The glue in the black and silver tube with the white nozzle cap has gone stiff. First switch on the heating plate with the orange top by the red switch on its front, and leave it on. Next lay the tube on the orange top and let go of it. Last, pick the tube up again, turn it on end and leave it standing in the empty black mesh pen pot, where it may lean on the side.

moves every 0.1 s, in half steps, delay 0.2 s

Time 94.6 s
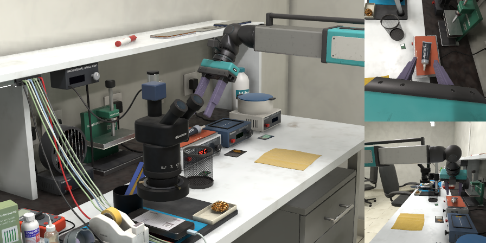C515 R510612706457582462434500575058e558555716

R490538494
R487552493500498500500
R489550492
R494536497
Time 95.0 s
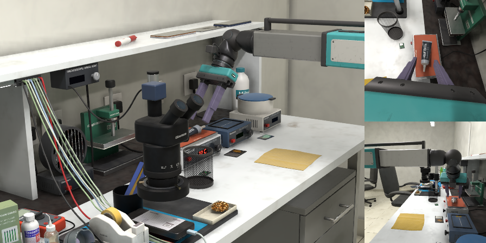C515 R508621705457582461433501574058e557562716

R497520499502500499469
R500510500
R499504498500500500500
hold
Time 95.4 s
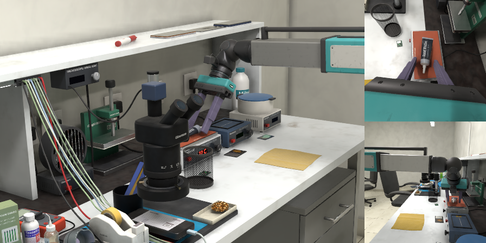C515 R507625704458582461433500574057e556566715

hold
hold
R500490500
R500472500500500500494
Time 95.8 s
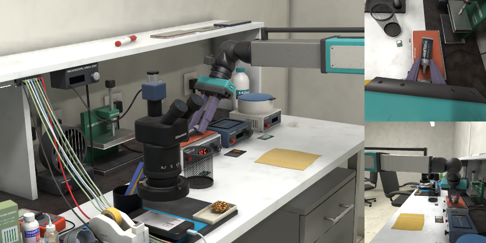C515 R507625704458582461433500574031e556567715

R503458501
R503454501
R502464499
hold
